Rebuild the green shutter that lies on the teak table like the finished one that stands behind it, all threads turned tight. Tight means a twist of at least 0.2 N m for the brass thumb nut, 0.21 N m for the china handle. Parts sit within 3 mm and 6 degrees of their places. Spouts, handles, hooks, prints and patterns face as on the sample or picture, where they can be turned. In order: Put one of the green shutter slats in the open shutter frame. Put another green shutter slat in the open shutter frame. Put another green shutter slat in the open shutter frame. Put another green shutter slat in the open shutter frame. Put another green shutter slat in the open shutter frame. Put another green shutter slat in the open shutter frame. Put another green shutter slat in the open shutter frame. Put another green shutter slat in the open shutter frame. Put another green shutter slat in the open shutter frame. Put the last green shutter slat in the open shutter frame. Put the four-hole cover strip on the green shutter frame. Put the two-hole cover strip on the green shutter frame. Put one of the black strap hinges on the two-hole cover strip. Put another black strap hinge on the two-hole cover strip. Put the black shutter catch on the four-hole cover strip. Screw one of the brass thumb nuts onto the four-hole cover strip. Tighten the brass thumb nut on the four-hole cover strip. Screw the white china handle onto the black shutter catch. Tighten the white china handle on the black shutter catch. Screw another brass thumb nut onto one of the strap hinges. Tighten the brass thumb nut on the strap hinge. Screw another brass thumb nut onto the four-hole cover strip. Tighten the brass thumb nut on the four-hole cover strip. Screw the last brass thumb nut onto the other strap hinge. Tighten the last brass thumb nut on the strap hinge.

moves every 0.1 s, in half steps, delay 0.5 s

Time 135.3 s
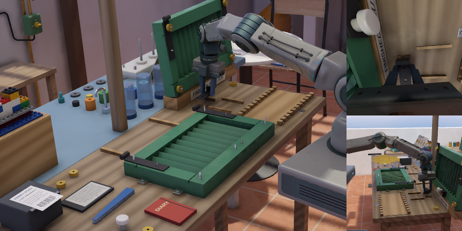C523 R519694748493600505583509445031e552614665

R516498372
R517498374e497434408
R516498375
R513500374
R515498373
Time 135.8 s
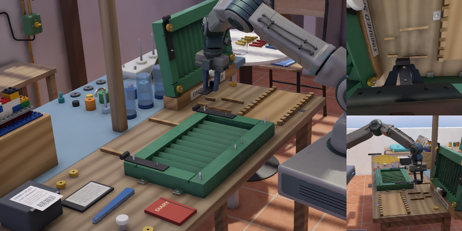C523 R522684727493600505583509445032e545592645

R516498375
R514498376
R513498374e531458420
R514498376e534462420
R515498380
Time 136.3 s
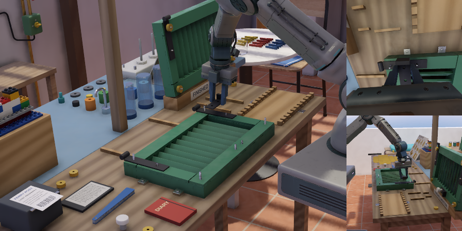C523 R526683694493600505583509445031e546574621

R513498389
R509498415
R506500443
R502500474
R502500492
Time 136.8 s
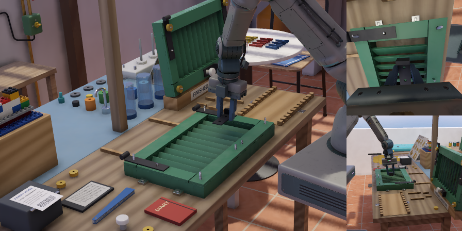C523 R530683662493600506583509445031e554561600

hold
hold
R517504489
R532508479
R533512478
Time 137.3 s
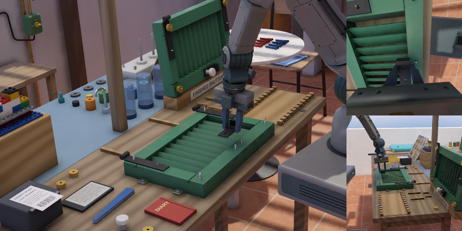C523 R533683643493600506583509445031e562556590

R525516483
R514518493
R507518496
R502518499
R500518500
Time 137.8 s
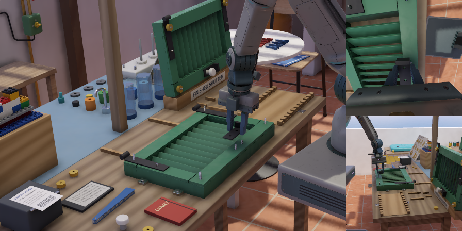C523 R536684640493600505583509445032e564555590

R501520502
R501522502
R500516500
hold
hold
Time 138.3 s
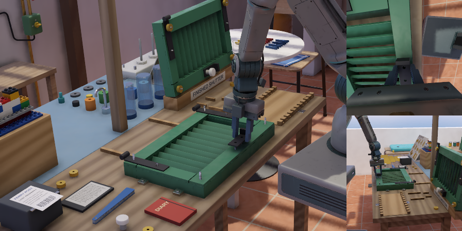C523 R539689638493600505583508445032e563555593

R500502500500500500512
hold
hold
R500502500
hold
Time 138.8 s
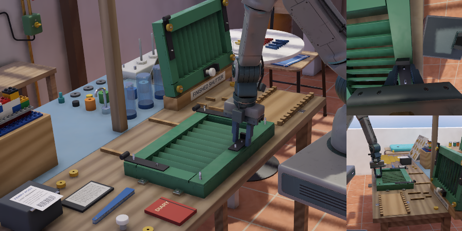C523 R539692638493600505583508444031e560557595

hold
R500478500
R497456495501496502500
R480442473501478502500
R462444446499458498500
R441464417498438497500e532488450
R428486399499424498500e510500457
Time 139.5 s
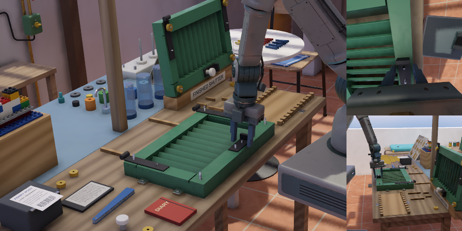C523 R540692638494600505583508444043e560557595

R421498391499418498500
R420500390501416497500
R423500390501416497500
R421500391501416497500
R421500391501416497500
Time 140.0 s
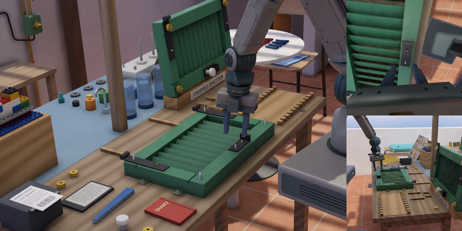C523 R532680628493600503595508469044e570551585

R421500391501416497500
R423500390501416497500e467532464
R422500393502416499500e466536463
R422500393500416500500e464538467
R422500393500418500500
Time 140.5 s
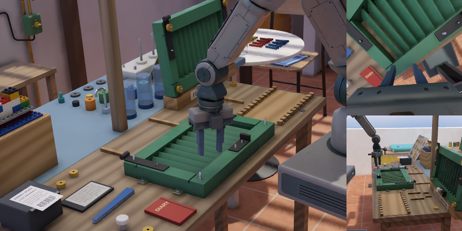C523 R512680599495600498591505542044e567555576

R422502393503418501500
R423508395503420501500
R432532408501428502500
R447560430501444502500
R469566460501468502500
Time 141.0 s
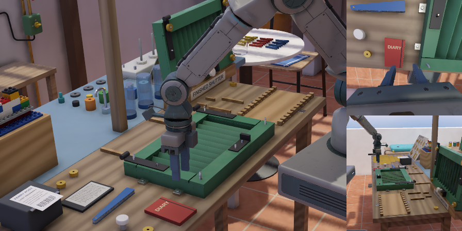C523 R492680571500600498536502593044e558563567

R487554484500488500500
R497530499498498501500
hold
hold
hold
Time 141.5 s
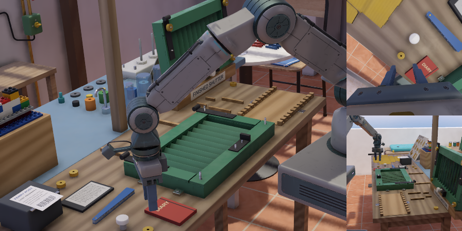C523 R474687546501600500471500596044e546578560

hold
R501518502
R501534502
R501544502
R500536500
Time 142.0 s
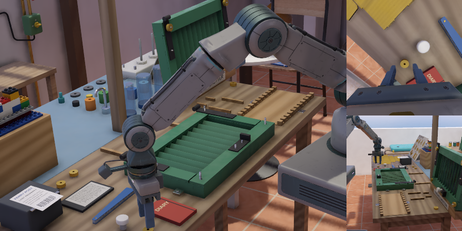C523 R473694544501600500465500594044e542583559

R501522502
R500508500
hold
R502498499500500500460
R500498500500500500460
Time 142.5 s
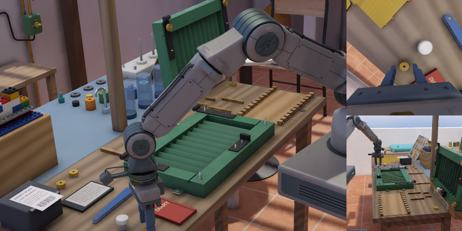C523 R473700544501600500466500594044e540586558

R500500500500500500462
hold
hold
hold
R500476500
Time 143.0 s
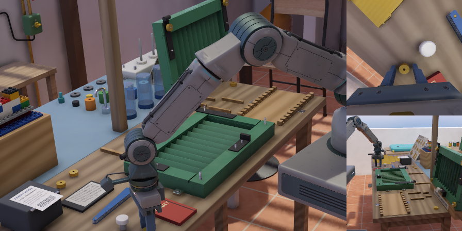C523 R473703544501600500466500594038e539588558

R501450502e519474500
R502416503
R509400511500498500500
R530412542500486500500
R553440577502476499500
R570470600502470499500
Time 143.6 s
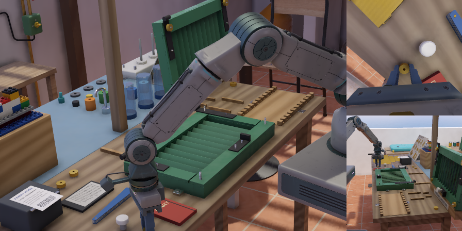C523 R473702544501600500466500594026e540587558

R575486606500468500500
R579496609500466500500e540446560
R579496609502466499500e540454557
R579496609502466499500e540460560
R577496610499466498500e541464562
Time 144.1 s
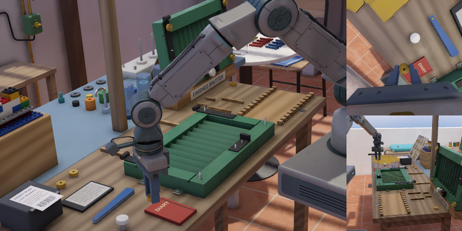C523 R477682550500600500460500592026e550572565

R577496610499468498500e540468560
R578498607502468499500
R578498607502466499500
R576496608502466499500
R576496608500466500500
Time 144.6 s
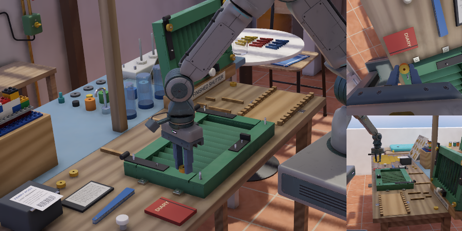C523 R498679580500600500433500574026e561558581

R578496607500466500500
R579496609500466500500
R577496610502466499500
R576498608502466499500
R578498607502466499500
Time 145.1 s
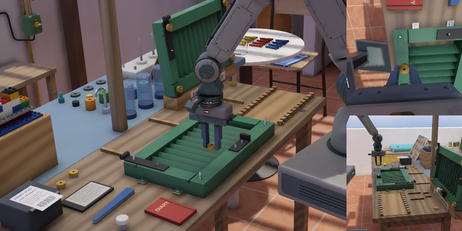C523 R518678609501600500414501551026e572550597

R578496607500466500500
R578496607500466500500e523502538
R574496605502468499500
R568498596502470499500
R553498577502476499500
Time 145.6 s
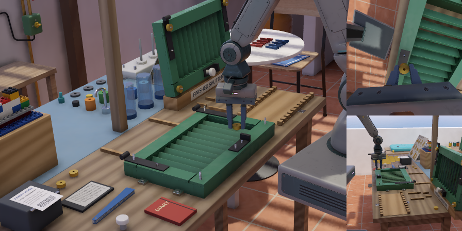C523 R538677637500600500403500523026e582547609

R537498552500484500500
R518498524500492500500
R506500508
hold
hold
